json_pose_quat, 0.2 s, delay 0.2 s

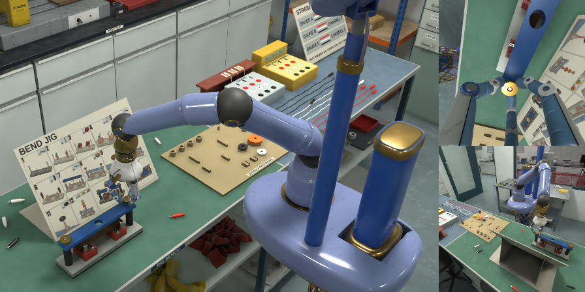R 447 373 125, 1 2 -100, 99 -15 0, 23, tips 0 -22 147, 15 7 147, -18 10 146. Base. Camera -542 1180 1218, 51 -63 -58, -75 -66 5
{"arm": {"position": [0.447, 0.373, 0.125], "rotation": [0.007, -0.759, -0.651, -0.011], "gripper": 0.023, "thumb": [0.000, -0.022, 0.147], "index": [0.015, 0.007, 0.147], "middle": [-0.018, 0.010, 0.146]}, "base": [0.000, 0.000, 0.000]}

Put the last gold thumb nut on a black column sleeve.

{"arm": {"position": [0.449, 0.370, 0.125], "rotation": [0.014, -0.972, -0.233, -0.011], "gripper": 0.008, "thumb": [0.000, -0.006, 0.139], "index": [-0.004, -0.001, 0.137], "middle": [-0.003, 0.000, 0.139]}}
